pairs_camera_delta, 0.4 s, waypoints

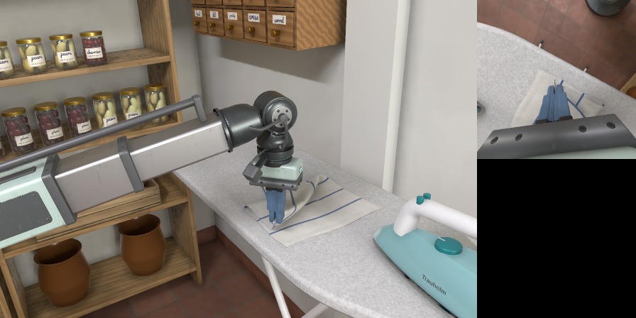R 78 114 844, 6 92 40, -93 -10 36, 3. Camera 1371, -6 -92 -40

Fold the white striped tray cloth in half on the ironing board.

position x=+6 y=+19 z=-2 rotation rx=-0.3 ry=-4.6 rz=-2.0 grip=+3
